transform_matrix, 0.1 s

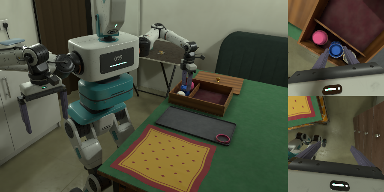R 277 -426 228, 0 0 -100, 0 -100 0, 128. L 200 490 63, 0 0 -100, 90 -44 0, 63. Base. Camera 1089 -714 766, -64 61 -47, 68 74 3
right matrix: 1.000 0.001 0.000 0.277 0.001 -1.000 0.001 -0.426 0.000 -0.001 -1.000 0.228; gripper: 0.128
left matrix: 0.443 0.896 0.000 0.200 0.896 -0.443 0.000 0.490 0.000 0.000 -1.000 0.063; gripper: 0.063
base: 0.000 0.000 0.000

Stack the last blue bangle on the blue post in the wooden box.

right matrix: 1.000 0.001 0.000 0.277 0.001 -1.000 0.000 -0.426 0.000 0.000 -1.000 0.228
left matrix: 0.443 0.896 0.003 0.200 0.896 -0.443 0.001 0.491 0.002 0.002 -1.000 0.042; gripper: 0.060
